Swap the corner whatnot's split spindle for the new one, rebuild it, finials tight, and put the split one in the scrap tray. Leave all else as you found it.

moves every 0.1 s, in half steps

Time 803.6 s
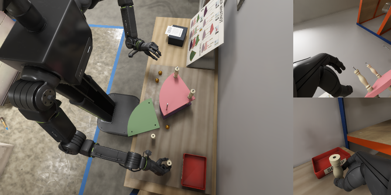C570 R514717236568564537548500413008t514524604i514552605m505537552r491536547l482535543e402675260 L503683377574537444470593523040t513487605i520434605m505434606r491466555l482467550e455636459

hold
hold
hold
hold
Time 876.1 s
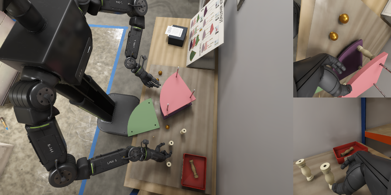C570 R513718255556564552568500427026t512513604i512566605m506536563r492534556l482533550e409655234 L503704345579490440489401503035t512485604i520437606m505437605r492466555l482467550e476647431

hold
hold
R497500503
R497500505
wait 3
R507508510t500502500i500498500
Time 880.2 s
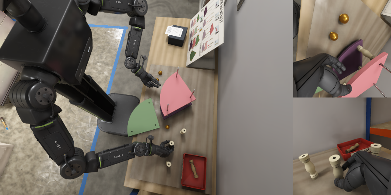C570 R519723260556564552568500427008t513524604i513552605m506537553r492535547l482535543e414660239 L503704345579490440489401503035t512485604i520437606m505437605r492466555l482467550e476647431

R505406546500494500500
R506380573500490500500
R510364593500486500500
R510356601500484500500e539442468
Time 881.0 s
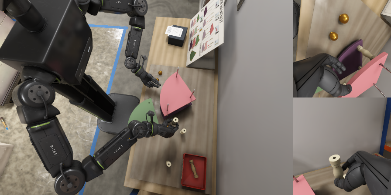C570 R522683286550564558576500435008t513524604i513552605m506537553r492535547l482535543e424644229 L503704345579490440489401503035t512485604i520437606m505437605r492466555l482467550e476647431

R513364613500484500500e577478516
R513382619500484500500
R515404629500484500500
R516432639500484500500
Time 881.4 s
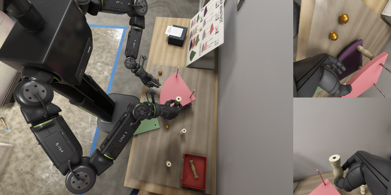C570 R524663304545565562581500442008t513524604i513552605m506537553r492535547l482535543e437641233 L503704345579490440489401503035t512485604i520437606m505437605r492466555l482467550e476647431

R519460648500484500500e597522585
R519486657502484499500e595526600
R519506665501486498500e588530612
R518520659499486498500e574532616
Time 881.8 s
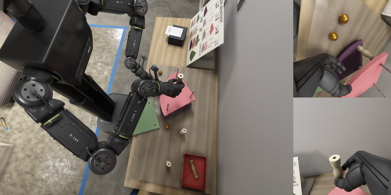C570 R527659325540565565585500448008t513524604i513552605m506537553r492535547l482535543e452645248 L503704345579490440490401503035t512485604i520437606m505437605r492466555l482467550e476647431

R516522645499488498500e561526612
R510520618500490500500e543520592
R507516585e530512569
R502510551502496499500
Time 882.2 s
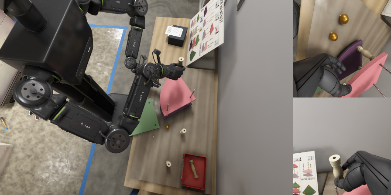C570 R530663350535565568589500454008t513524604i513552605m506537553r492535547l482535543e460649264 L503704346579490440490401503035t512485604i520437606m505437605r492466555l482467550e476647431

R501506525
hold
R498500501
hold
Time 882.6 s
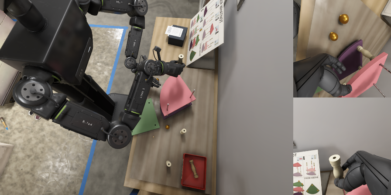C570 R530664353535564568589500455008t513524604i513552605m506537553r492535547l482535543e461650267 L503704345579490440490401503035t512485604i520437606m505437605r492466555l482467550e476647431

hold
hold
hold
R497498497
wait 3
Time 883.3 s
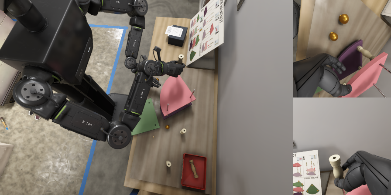C570 R530664353535564568589500455008t513524604i513552605m506537553r492535547l482535543e461650266 L503704345579490440490401503035t512485604i520437606m505437605r492466555l482467550e476647431

hold
R496502499498500501500t500510497i502489496r499501500
R496506501
R496512501
R496514501
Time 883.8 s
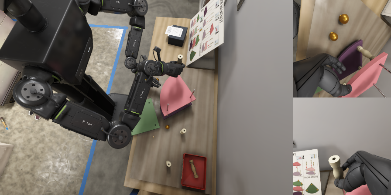C570 R530665353535565568589500455008t512524604i513552605m506537553r491536547l482535543e461650267 L503704345579490440490401503035t512485604i520437606m505437605r492466555l482467550e476647431

R496516499
R498514499
R498510499
hold
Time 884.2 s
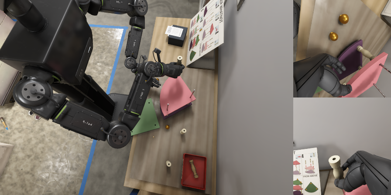C570 R530667353535565568589500455008t512524604i513552605m506537553r491536547l482535543e460651267 L503704345579490440490401503035t512485604i520437606m505437605r492466555l482467550e476647431

hold
hold
hold
R498520499
R498542499t502512498
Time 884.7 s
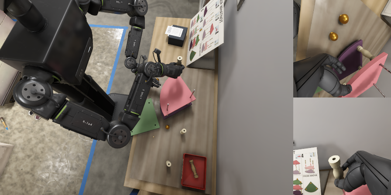C570 R530668353535565568589500455008t512524604i513552605m506537553r491536547l482535543e460651267 L503704345579490440490401503035t512485604i520437606m505437605r492466555l482467550e476647431

R498566499501500502500e485520504
R498578499501500504500
R499582498501500504500
R499582498503500503500
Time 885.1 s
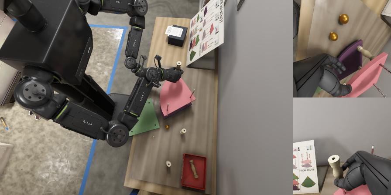C570 R530681353534565568589501455008t513524605i513552605m506537553r491536547l482535543e457655268 L503704345579490440490401503035t512485604i520437606m505437605r492466555l482467550e476647431

R498574499503500503500
R498564499
R498546499e492510508
R498530499t501509498i501492498
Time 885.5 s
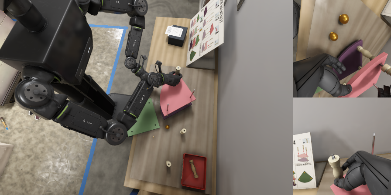C570 R530691353533565569589503455008t513524605i513552605m506537553r491536547l482535543e454659270 L503704345579490440490401503035t512485604i520437606m505437605r492466555l482467550e476647431

R498518499t500503499i500497499
Rt500499500i500501500
R498504499i500501500
Rt500498500i500502500
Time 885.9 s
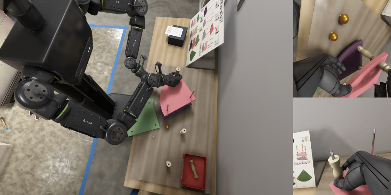C570 R530693353533565569589503455011t512522605i513554605m506537553r491536547l482535543e454660270 L503704345579490440490401503035t512485604i520437606m505437605r492466555l482467550e476647431

Rt500498500i500502500
Rt500494500i500506500m500500501r500499501l500500501
Rt500491499i500511500m500499505r500500503l500499503
Rm499500505r500499503
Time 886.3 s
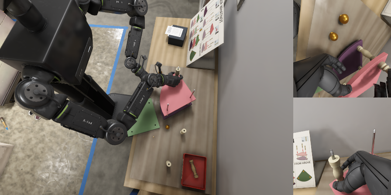C570 R530693353533565569589503455021t512516605i513562605m506537556r491535549l482534545e454660270 L503704345579490440490401503035t512485604i520437606m505437605r492466555l482467550e476647431

Rm499500505r500499506l501499504
Rm499500505l500500503
R493490490
R486474473m500500503r500500502l500500501
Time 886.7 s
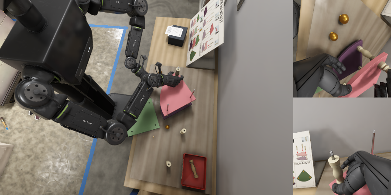C570 R530693353533565569589503455026t512513604i513565605m505536561r491534554l481534548e454660270 L503704345579490440490401503035t512485604i520437606m505437605r492466555l482467550e476647431

R482450449498502501500l501500501
R482426428498508501500
R487406408497512503500r500500501e497456422
R493394394497518503500l500499501e498446418
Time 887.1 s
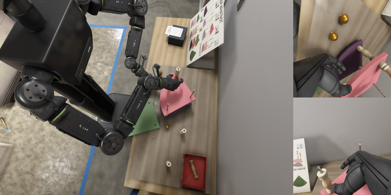C570 R528681341535566567587503451026t512512604i513566605m505537562r491534555l482534549e452656261 L503704345579490440489401503035t512485604i520437606m505437605r492466555l482467550e476647431

R499398378495520504500e492440413
R501414365495522504500e478444415
R502440352495522504500e463446413
R503464339495524504500e448450413
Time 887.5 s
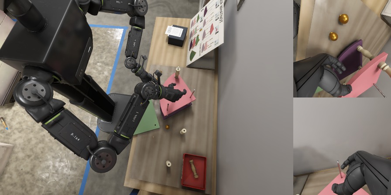C570 R528669322540568561581504442026t512512604i513566605m505537562r491534555l482533550e449647247 L503704345579490440489401503035t512485604i520437606m505437605r492466555l482467550e476647431

R503484333495524504500e439454417
R502496331495524504500e435456425
R503510339493524504500e439464438
R502524354493524504500e445472451
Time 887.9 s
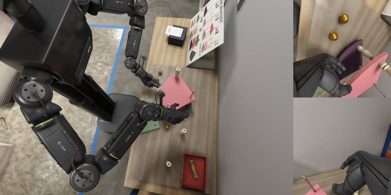C570 R530668292547571552572503431026t512512604i513566605m505537562r491534555l482533550e439640234 L503704345579490440490401503035t512485604i520437606m505437605r492466555l482467550e476647431

R503544377493524504500
R501568400495524504500
R500594425495524504500
R498618449493524504500
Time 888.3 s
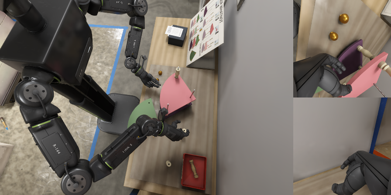C570 R531677277551573545564503423026t512512604i513566605m505537562r491534555l482533550e433640230 L503704345579490440490401503035t512485604i520437606m505437605r492466555l482467550e476647431

R498638469493522504500e500558535
R496652487493522504500e508568550
R495650497494522502500e512568557
R495636504494520502500
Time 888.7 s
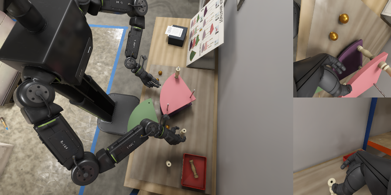C570 R531703273555575535553501415026t512512604i513566605m505537562r491534555l482533550e433649236 L503704345579490440490401503035t512485604i520437606m505437605r492466555l482467550e476647431

R495610505496516501500
R497580505496512501500
R497550503
hold
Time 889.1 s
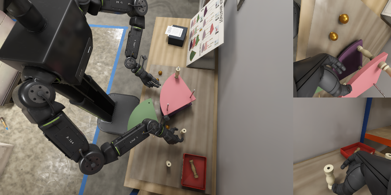C570 R531716273557576530547500412026t512512604i513566605m505537562r491534555l482533550e434657244 L503704345579490440490401503035t512485604i520437606m505437605r492466555l482467550e476647431

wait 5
R499498502
hold
hold
hold
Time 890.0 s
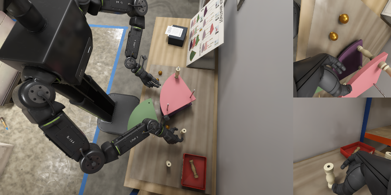C570 R531717273557577530547500412026t512512604i513566605m505537562r491534555l482533550e434658245 L503704345579490440490401503035t512485604i520437606m505437605r492466555l482467550e476647431

R508512508t501503500i500498500
R518524512
R523532516501500502500t501508500i501493500m500500498r500500499l501500499
R523532516t500504500i500496500m501500500r500499500l501500500
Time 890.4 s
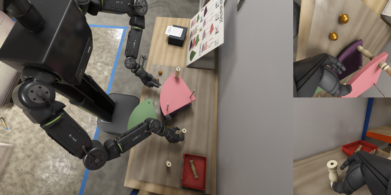C570 R533720275557577530547500412020t513517604i513562605m505537561r491534555l482533550e436659248 L503704345579490440490401503035t512485604i520437606m505437605r492466555l482467550e476647431

R521528515t500503500i500496500m500500501
R515524510t499503500i499497500m500500501
R510516506i499496500
R503508503
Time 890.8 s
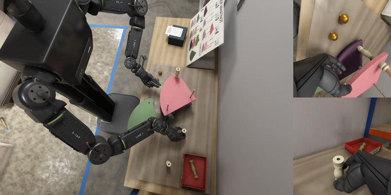C570 R536724276556577530547500412015t512520604i513558605m505537562r491533556l482533550e439661252 L503704345579490440490401503035t512485604i520437606m505437605r492466555l482467550e476647431

Rt500499500i500499500
Rt501504499i501495499m500500499r500501499l500500499
Rt500501500i500499500m500500501r500501500l500500501
Rt500503500i500496500m500500501
Rt500502501m500500501l500500501
